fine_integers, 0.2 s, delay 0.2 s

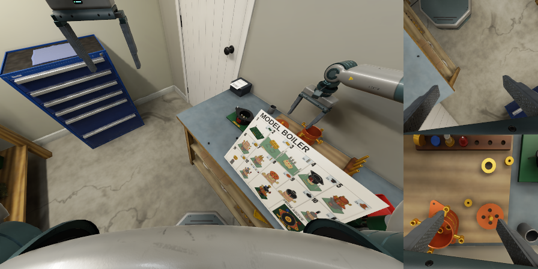R 615 -519 134, 0 1 -100, 89 46 1, 105. L 567 275 443, 0 0 -100, -16 99 0, 128. Base. Camera 129 -2 659, 59 0 -80, 0 -100 0
61517,-51935,13358,-16273,-26867,-156,10549,56686,27466,44254,2471,-31304,-31,12800,0,0,0

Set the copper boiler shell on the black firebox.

57902,-60642,12139,-9053,-30108,-36,10249,56697,27444,44276,2472,-31302,-46,12800,8,-1,0
